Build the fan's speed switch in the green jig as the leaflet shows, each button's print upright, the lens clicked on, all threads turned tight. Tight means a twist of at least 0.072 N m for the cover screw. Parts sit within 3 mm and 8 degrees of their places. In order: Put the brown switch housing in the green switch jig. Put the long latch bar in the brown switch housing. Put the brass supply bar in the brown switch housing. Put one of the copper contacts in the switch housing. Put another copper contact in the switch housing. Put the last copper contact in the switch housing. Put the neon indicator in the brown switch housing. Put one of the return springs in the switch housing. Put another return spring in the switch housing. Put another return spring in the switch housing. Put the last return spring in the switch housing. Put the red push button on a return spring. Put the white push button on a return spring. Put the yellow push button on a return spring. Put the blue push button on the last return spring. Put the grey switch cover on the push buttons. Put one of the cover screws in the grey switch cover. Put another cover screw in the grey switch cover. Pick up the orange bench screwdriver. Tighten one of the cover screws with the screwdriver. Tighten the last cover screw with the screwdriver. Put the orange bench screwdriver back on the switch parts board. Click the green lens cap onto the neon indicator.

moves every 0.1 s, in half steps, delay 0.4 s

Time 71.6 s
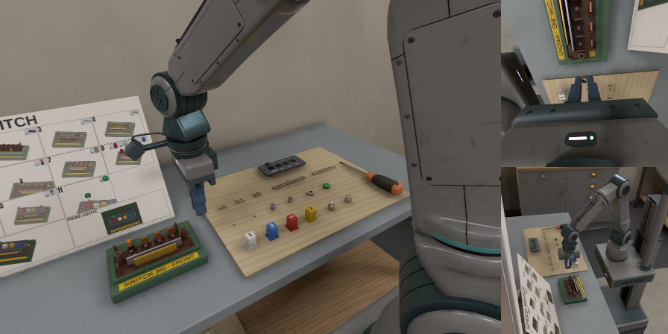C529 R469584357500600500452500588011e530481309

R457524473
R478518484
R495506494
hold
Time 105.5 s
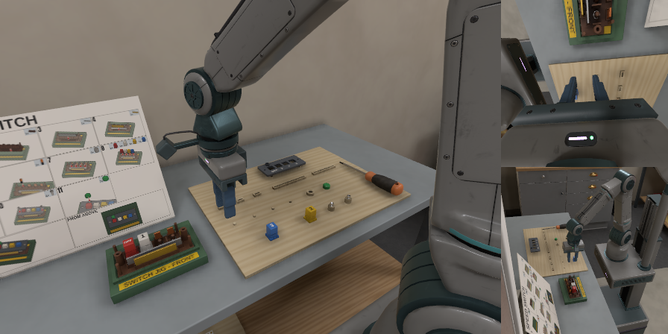C529 R485583356500600501452499587030e541478305

R598504528
R595514527
R587528525
R560542516
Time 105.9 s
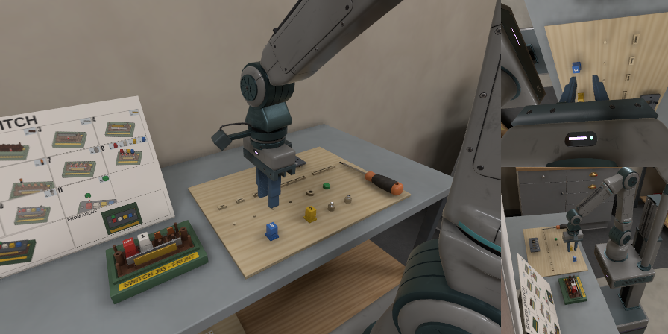C529 R506583363500600501451499587030e551477301

R533546508
R513530503
R504510500
hold
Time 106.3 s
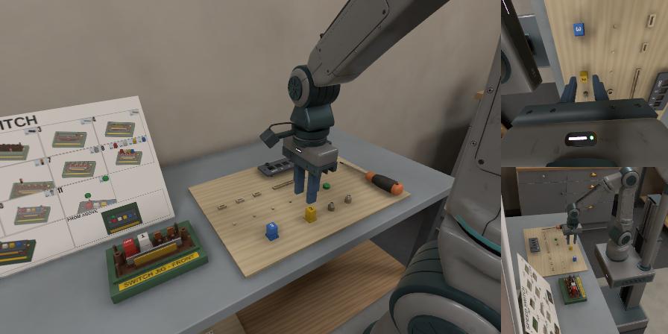C529 R525587369499600501452499587030e554477300

hold
R499510498
R499518498
R500526500
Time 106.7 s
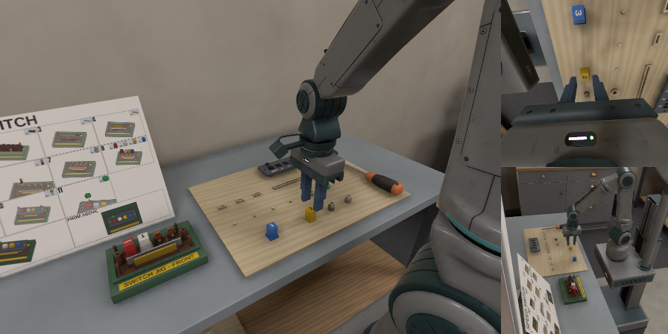C529 R528592370500600501451499587030e552477304

R502528499
R501520497
hold
hold
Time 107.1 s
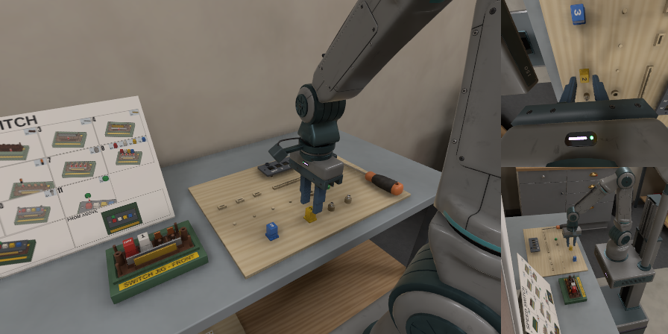C529 R528594370500600501451499587030e551477305

R502500499500500500470
hold
hold
R501502497
